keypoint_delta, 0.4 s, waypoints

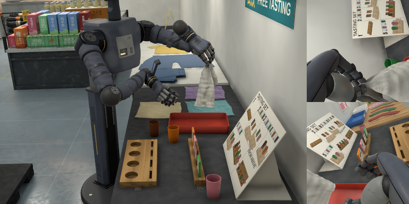R 89 615 1729, 85 50 -17, -18 -3 -98, 57, tips 15 11 124, 21 82 125, 4 83 126, -12 83 122, -28 85 109. L 249 446 1739, 51 84 15, -39 7 92, 0, tips 16 -35 124, 21 -48 125, 4 -48 125, -13 -47 122, -28 -49 109. Base. Camera 785, -1 35 94, 100 4 0

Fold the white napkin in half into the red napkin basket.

R491504503510487493500487486t500500500i500500500m500500500r500500500l500500499 L506486488476511502483509506t501485495i498510496m500505498r500500500l500500500 B500500500
